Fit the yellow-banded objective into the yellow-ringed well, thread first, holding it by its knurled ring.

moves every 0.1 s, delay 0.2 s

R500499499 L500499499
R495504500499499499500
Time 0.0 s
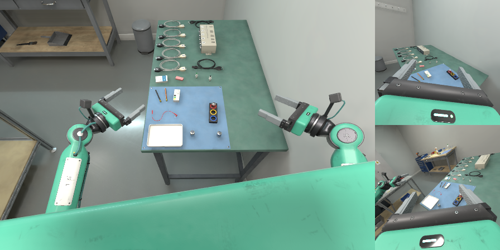C558 R569618347428519567570521569110e606638222 L451630365561509579578507438110e410647231

R488513502498499496493
R479523505497498493500
R470532507496496490490
R465536509495496489500 L499499499
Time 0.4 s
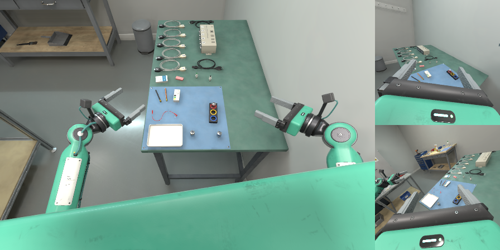C558 R565623348428523566570520569103e606638223 L451630365561509579578507438110e410647231

R464537509495496489489
R464537508495496488500
R465537508495496488490
R465536508495496489500
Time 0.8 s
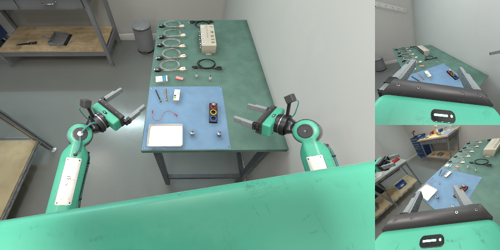C558 R550639353430539559568513572082e606640231 L451630365561509579578507438110e410647231

R464536508494496489490
R464536508494496488500
R465536509495496488489
R466536508495496489500
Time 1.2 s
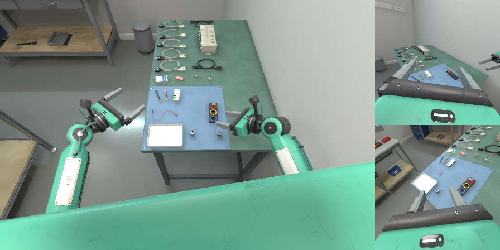C558 R534655357434556551565508575062e599644241 L451630365561509579578507438110e410647231

R467536508495496489495
R468538508495496488500
R470540508495496488500
R477536506496497491500
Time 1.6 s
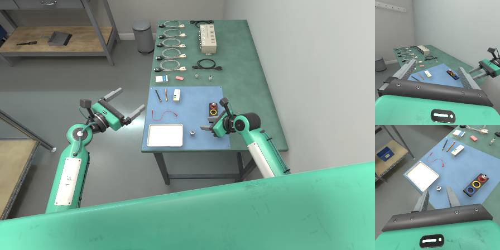C558 R520672361442570542561503579046e589648252 L451630365561509579578507438110e410647231

R485529504497498494500
R492521502 L501499498
R496512502
R499507500
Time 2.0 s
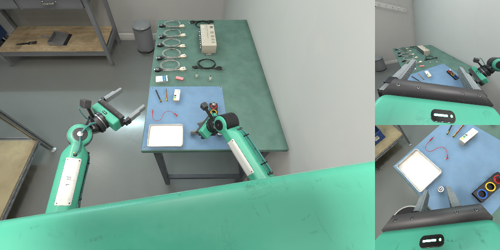C558 R511687364450579536558500581046e579649260 L451630365561509579578507438110e411647231

R500503499
R500501499
hold
hold
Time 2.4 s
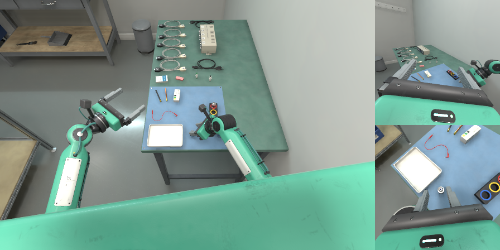C558 R510690365450579536558500581046e577649261 L451630365561509579578507438110e411647231

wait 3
R501498498
hold
hold
R500501500
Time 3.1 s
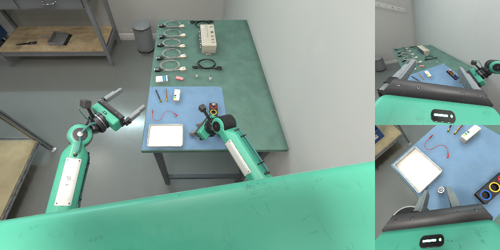C558 R510690364450579536558500581046e577649261 L451630365561509579578507438110e411647231

R499512504e500499507
R498523507500500500497
R498527507
R496525505500500500495
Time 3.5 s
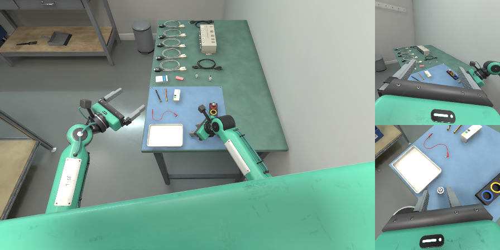C558 R509694366450579536558500581044e577649262 L451630365561509579578507438110e411647231

R496518503
R497511501
R499505500
hold
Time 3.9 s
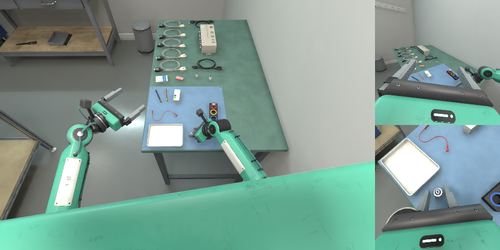C558 R508704368450579535558500581038e574649265 L451630365561509579578507438110e411647231

R501499499
R501499499500500500462
hold
hold
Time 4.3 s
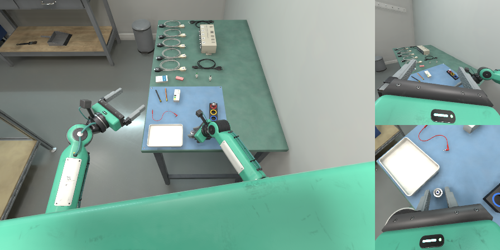C558 R508705368450579536558500581036e574649265 L451630365561509579578507438110e411647231

hold
R500498499
R500491499
R501483500
R503474502e506499504
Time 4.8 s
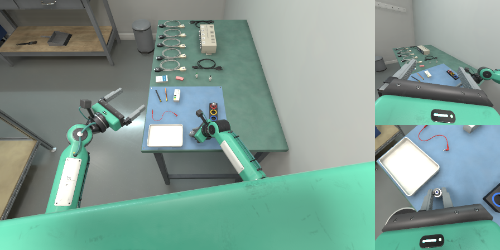C558 R508704368450579535558500581023e574649265 L451630365561509579578507438110e411647231

R505469504e508498506
R507472508
R509480510
R507490507
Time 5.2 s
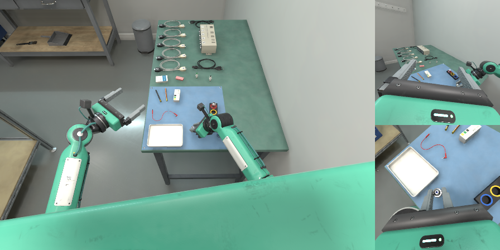C558 R509693370450579536558500581023e576649266 L451630365561509579578507438110e411647231

R503497502
hold
hold
hold
hold
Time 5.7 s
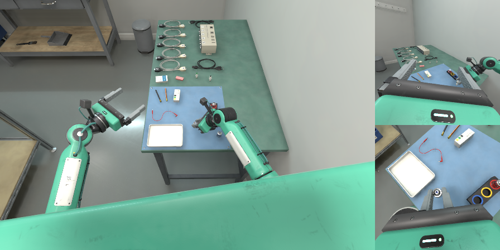C558 R511690372450579535558500581023e577648268 L451630365561509579578507438110e411647231

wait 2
R507498508501503501500
R516496518502506501500
R526495528502509502500
R532495535503512503500
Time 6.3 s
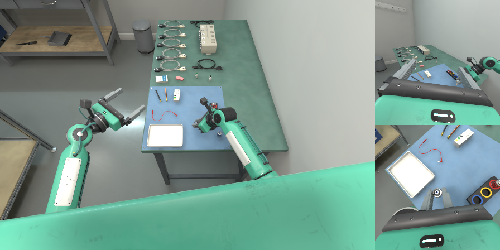C558 R512690374450578537559500580023e577648269 L451630365561509579578507438110e411647231

R534496537503513503500e503495515
R534498537503513502500e502495517
R534503536503513502500e499495517
R531510533503512502500
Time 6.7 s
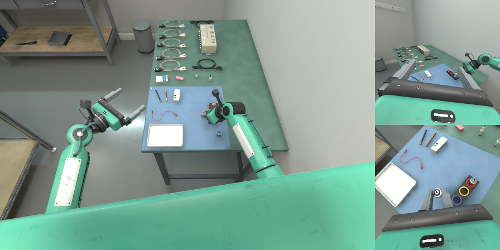C558 R525688388454575547572500570023e578647274 L451630365561509579578507438110e410647231

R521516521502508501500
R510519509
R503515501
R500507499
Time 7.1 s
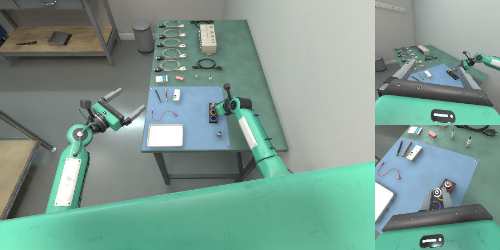C558 R537693402460572557582500557023e577645280 L451630365561509579578507438110e410647230

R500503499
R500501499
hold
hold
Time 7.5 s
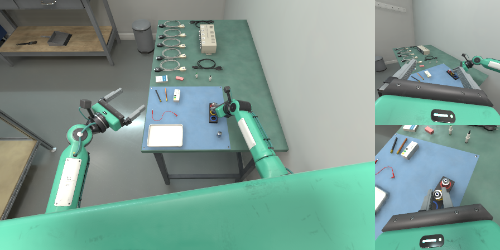C558 R538697403461572557582500557023e576644281 L451630365561509579578507438110e410647231

R499502501
R498506503
R498507502
R500506500
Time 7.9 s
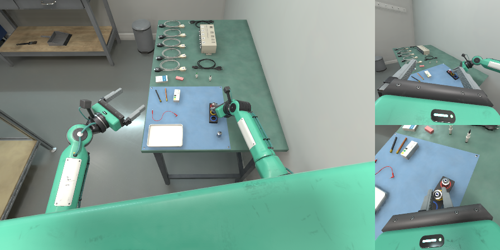C558 R538698403461572557582500557023e576644281 L451630365561509579578507438110e410647231

R501505499
R501503499
R500502499499500500500
R500502499497500498500
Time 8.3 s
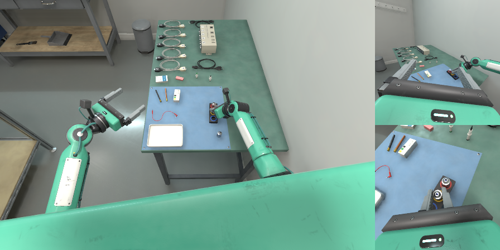C558 R538701404461572557582500557023e575644283 L451630365561509579578507438110e411647230

R500503500495500496500
R500504500494500496500
R500502500496501497500
hold
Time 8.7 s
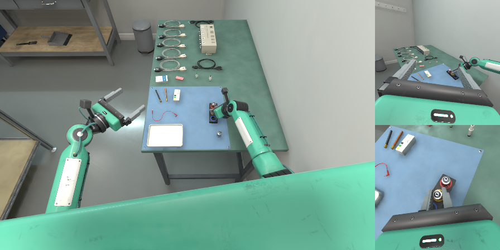C558 R537703404463576554582500557023e574643285 L451630365561509579578507438110e410647231

hold
hold
R500500499499499500510
R500500499499499500508
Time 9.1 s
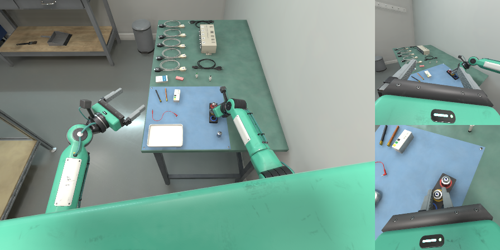C558 R537704405465578551583500556023e573643287 L451630365561509579578507438110e411647231

R500499499500500500500
hold
hold
R501493497
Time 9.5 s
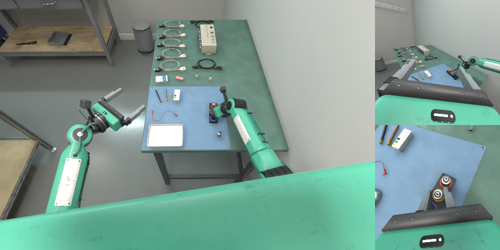C558 R537704404465579551582500557031e573642287 L451630365561509579578507438110e410647230

R503486495
R506478492e511502492
R509472488500500500524e515503489
R513464482e517504483
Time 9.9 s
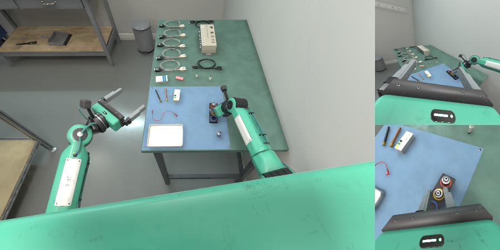C558 R538700403465579551582500557031e574643285 L451630365561509579578507438110e411647230

R516459477500500500526e519503479
R516458476e517503480
R514462478e502505482
R511472483e496504487
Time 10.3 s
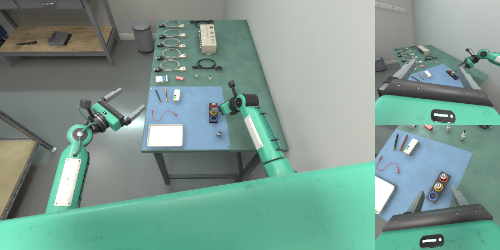C558 R544684395465579551582500557070e582645277 L451630365561509579578507438110e410647231

R507482489
R504491495
hold
hold
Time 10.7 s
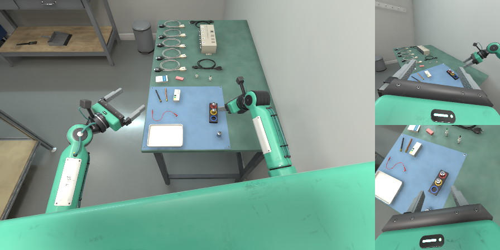C558 R548673389465579551582500557070e583646271 L451630365561509579578507438110e411647231

hold
hold
hold
hold
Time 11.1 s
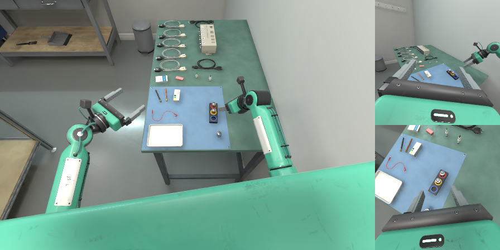C558 R548673389465579551582500557070e583646271 L451630365561509579578507438110e410647231

hold
hold
hold
hold
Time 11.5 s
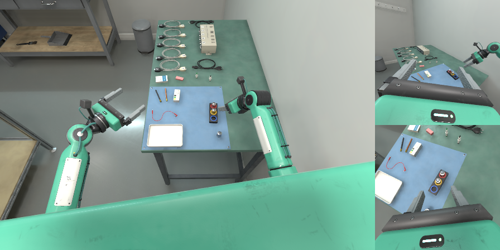C558 R548673389465579551582500557070e583646271 L451630365561509579578507438110e410647231

done
